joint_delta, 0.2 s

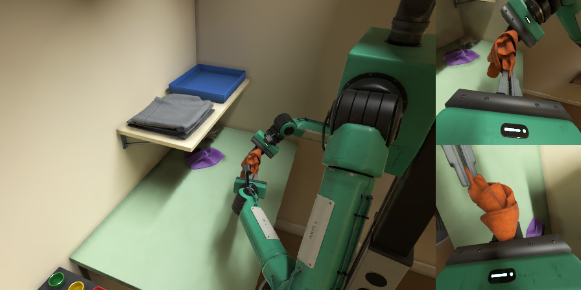R joints -1 19 -38 123 10 -72 125, 438 -40 237, 49 37 -79, 83 7 55, 14. L joints -6 38 -39 113 -85 30 -76, 375 45 235, 26 -93 -27, -96 -28 1, 5. Torso joints 920. Base. Camera 63 836 953, 43 -71 -56, -85 -53 2

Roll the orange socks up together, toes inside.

R500500500500500500500498 L505503498503499499544501 B500500500
